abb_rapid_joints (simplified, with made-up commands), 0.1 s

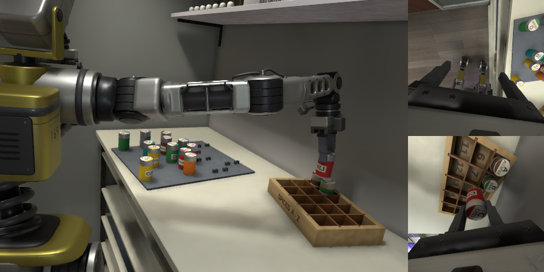R joints 61 110 -64 56 -93 94 -91, 110 -773 175, -15 -13 -98, 62 -79 0, 42. L joints 117 20 -91 93 -64 97 -106, 402 37 272, 0 0 -100, 0 -100 0, 110. Torso joints 393. Base. Camera -685 -275 444, 95 -16 -27, -14 -99 10
T_ROB_R: MoveAbsJ [61.0,110.0,-64.1,55.6,-92.8,93.8,-90.9], v10, fine, tool0;
T_ROB_R: g_MoveTo 42.1;
T_ROB_L: MoveAbsJ [117.0,20.2,-90.9,92.6,-64.2,97.0,-106.1], v10, fine, tool0;
T_ROB_L: g_MoveTo 110.0;
Set_torso [393.1];
Set_base [0.0,0.0,0.0];

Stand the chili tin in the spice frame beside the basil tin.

T_ROB_R: MoveAbsJ [57.9,104.8,-59.7,40.7,-95.8,91.9,-104.1], v600, fine, tool0;
T_ROB_R: g_MoveTo 36.2;
